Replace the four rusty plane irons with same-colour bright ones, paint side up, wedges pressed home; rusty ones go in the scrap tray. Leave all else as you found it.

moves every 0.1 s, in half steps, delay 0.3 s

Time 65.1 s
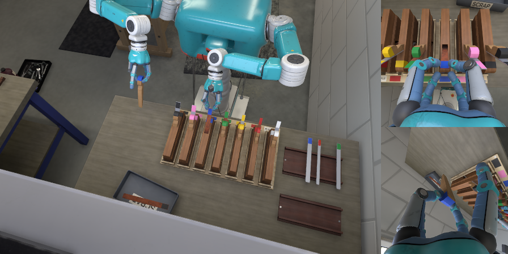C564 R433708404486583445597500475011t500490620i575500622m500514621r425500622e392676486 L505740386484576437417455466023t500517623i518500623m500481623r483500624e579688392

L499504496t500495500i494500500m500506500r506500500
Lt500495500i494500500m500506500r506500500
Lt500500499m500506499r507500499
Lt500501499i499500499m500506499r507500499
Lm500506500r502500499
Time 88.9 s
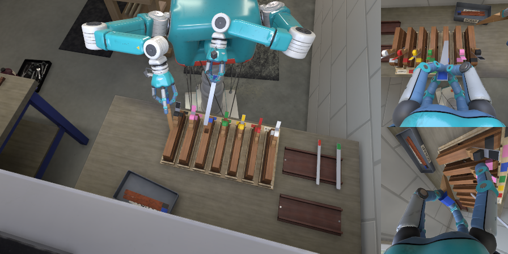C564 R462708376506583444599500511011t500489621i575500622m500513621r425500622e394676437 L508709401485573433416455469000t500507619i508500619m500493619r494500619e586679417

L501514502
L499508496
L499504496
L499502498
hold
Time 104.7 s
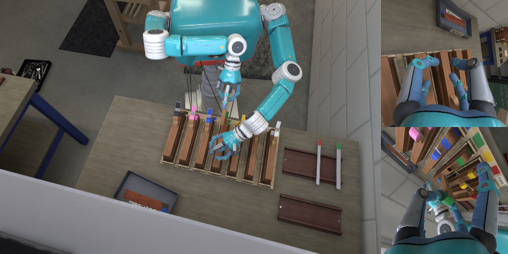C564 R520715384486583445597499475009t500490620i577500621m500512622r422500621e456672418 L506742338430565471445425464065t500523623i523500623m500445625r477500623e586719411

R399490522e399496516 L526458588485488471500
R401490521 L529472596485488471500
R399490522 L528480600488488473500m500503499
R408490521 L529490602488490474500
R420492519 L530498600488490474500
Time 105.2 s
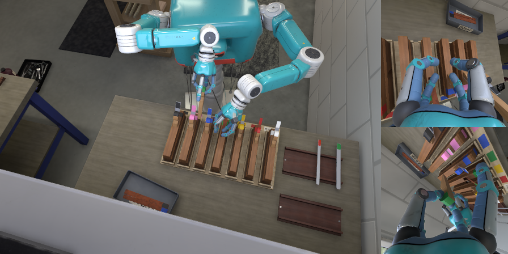C564 R495709389487582445597499475009t500490620i576500622m500512622r422500621e432667421 L514729357453575453431436467035t500523623i523500623m500475624r477500623e602703413

R444494514 L525516585488490474500
R463494509 L518530566489490476500
L509534537492494484500
R496498501502500499500 L504526516495496491500
L501516504499498496500
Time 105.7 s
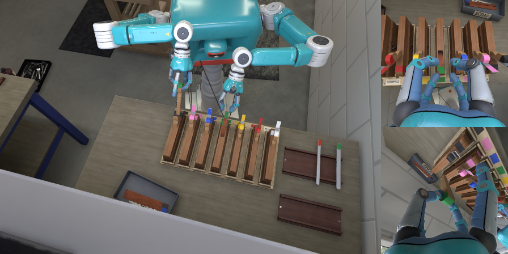C564 R474707394486582445597499475009t500490620i576500622m500512622r422500621e410669429 L522730382477577440420450467033t500523623i523500623m500477623r477500623e607692417

L499504503
hold
hold
hold
hold
R501496504
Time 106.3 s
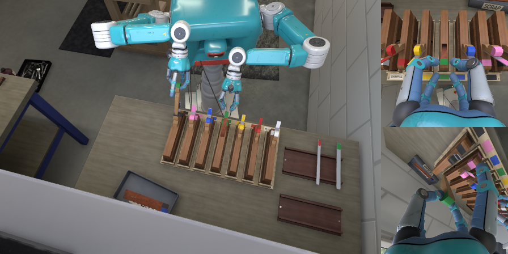C564 R473707394487583446597499475009t500490620i576500622m500512622r422500621e408669430 L523735385483576437418453466033t500523623i523500623m500477623r477500623e605692416

hold
hold
R500498504
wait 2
L499506496501500497500t500495500i495500500m500505500r505500500
L496518489
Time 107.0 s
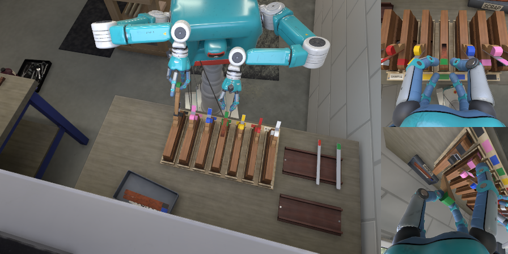C564 R473707394487583446597499475009t500490620i576500622m500512622r422500621e408669430 L523735385483576437418453466033t500523623i523500623m500477623r477500623e605692416

L495526481t500495500m500505500
L495530476t500495500i495500500m500505500r505500500
L495526481t500495500i495500500m500505500r505500500
Rt500527478m500460458r501500500 L495516487t500495500i495500500m500505500r505500500
L497508492t500495500i495500500m500505500r505500500
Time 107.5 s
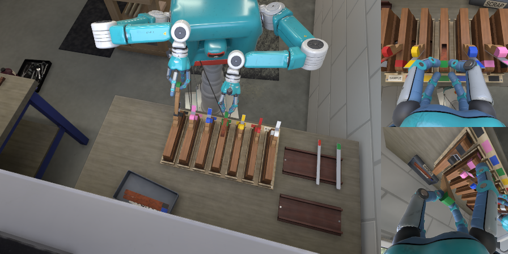C564 R473707394487583446597499475009t500490620i576500622m500512622r422500621e408669430 L522739382484576438418455466024t500518623i519500623m500481623r481500623e603694415

Lt500495500i495500500m500505500r505500500
Rr502500501 Li495500500m500505500r505500500
Lt500492496i488500494m500512494r512500494
Lt500483490i476500484m500524484r524500484
Lt500483488i476500482m500524482r524500482
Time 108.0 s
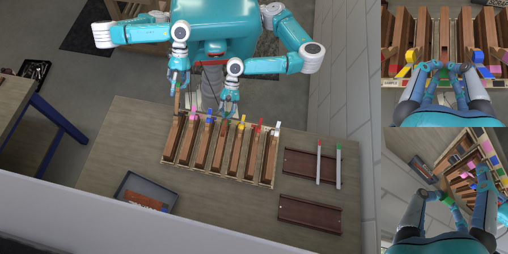C564 R473707394487583446597499475009t500490621i576500622m500512622r423500621e408669430 L521743378484576438418455466009t500510623i512500623m500488623r488500623e602697414

Lt500491494i486500491m500513492r513500492
L500494504t500492495i487500492m500512493r512500493
L502488510t500490494i486500491m500514492r514500492
L504478518t500488493i483500489m500516490r516500490
L507468525m500517489r517500489
L508458533
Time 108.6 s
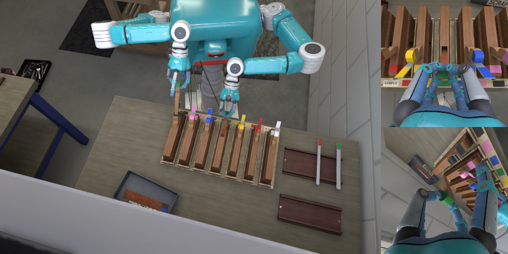C564 R473707394487583446597499475009t500490621i576500622m500512622r425500622e408669430 L521743378484576438418455466001t500507622i507500621m500493621r493500621e602697414

L510444543m500516489r516500489
L513436553
L513432557t500489493i484500490m500515490r515500490
L513428553
L509422535496500501500
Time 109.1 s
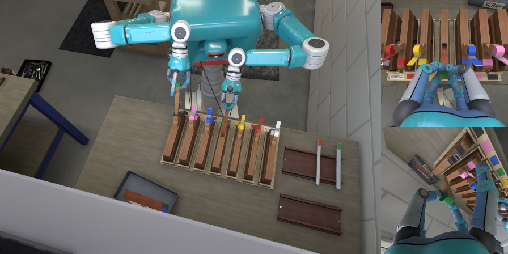C564 R473707394487583446597499475009t500490621i576500622m500512622r425500622e408669430 L523734386484576438418454466001t500507622i507500621m500493621r493500621e605692416

L504414516491500503500
L498414494486500503500i485501490m500514491r514501491
L495418481486500503500
L496438482488500502500
L498462490492500503500
